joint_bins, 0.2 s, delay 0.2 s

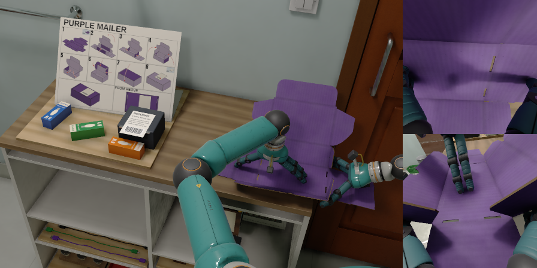R joints 97 69 -72 91 138 -33 29, 618 -68 7, 22 84 -50, 96 -27 -4, 126, tips 0 -103 125, 12 103 128, -12 99 130. L joints 114 46 -70 75 83 -84 -51, 652 81 -1, 16 -7 -98, 25 97 -3, 126, tips 0 102 126, 12 -103 128, -12 -102 129. Torso joints 303. Base. Camera -350 329 995, 76 -2 -64, 0 -100 4

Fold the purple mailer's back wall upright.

125 128 132 127 131 127 124 255 128 128 128 128 128 128 128 128 128 128 128 128 128 128 128 128 255 128 128 128 128 128 128 128 128 128 128 128 128 128
